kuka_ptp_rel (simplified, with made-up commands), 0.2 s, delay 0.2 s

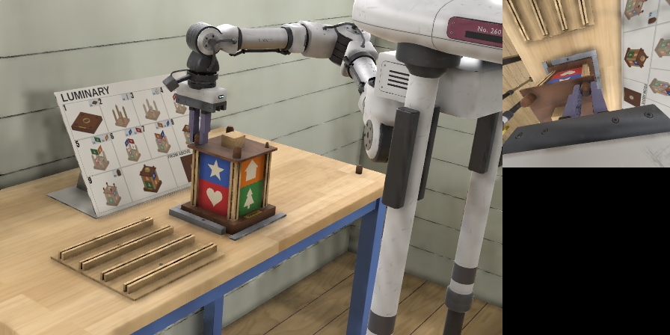R joints 41 108 -82 112 -70 90 -25, 663 136 1032, 0 1 -100, 99 12 0, 18. Torso joints 644. Base. Camera -470 1175 1509, 64 -69 -33, -71 -70 7

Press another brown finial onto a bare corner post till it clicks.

GRIP(17.7)
